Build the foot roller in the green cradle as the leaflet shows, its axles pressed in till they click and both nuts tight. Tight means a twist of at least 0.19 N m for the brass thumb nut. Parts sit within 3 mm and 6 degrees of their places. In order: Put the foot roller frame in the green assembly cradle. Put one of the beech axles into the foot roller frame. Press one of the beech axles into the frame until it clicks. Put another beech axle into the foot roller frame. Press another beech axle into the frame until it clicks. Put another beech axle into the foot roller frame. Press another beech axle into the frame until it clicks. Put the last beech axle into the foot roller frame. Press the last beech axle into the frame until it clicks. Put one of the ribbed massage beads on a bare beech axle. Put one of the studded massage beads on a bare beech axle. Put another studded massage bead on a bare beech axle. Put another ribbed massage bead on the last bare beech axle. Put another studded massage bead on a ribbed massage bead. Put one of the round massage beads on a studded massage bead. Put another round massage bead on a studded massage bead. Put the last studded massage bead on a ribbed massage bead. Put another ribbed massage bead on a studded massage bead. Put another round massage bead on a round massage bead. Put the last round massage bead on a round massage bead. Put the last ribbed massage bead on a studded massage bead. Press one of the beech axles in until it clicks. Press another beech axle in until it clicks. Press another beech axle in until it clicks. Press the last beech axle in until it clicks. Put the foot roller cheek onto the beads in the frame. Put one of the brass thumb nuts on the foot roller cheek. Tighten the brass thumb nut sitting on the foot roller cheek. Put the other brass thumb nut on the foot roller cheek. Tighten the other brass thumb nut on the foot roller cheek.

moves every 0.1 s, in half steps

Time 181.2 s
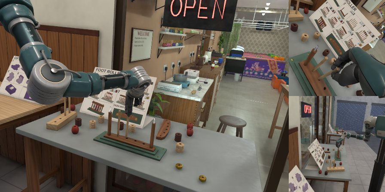C517 R491588473495600509490491599002t515537624i524554625m506553625r490541560l479540555e438538392

hold
hold
hold
R498500504
hold
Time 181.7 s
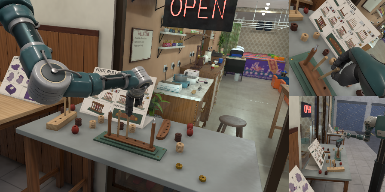C517 R491588473495600509490491599002t515537624i524554625m506553625r490541560l479540555e438538392

R498502504
R499504502
R497506501
R497508501
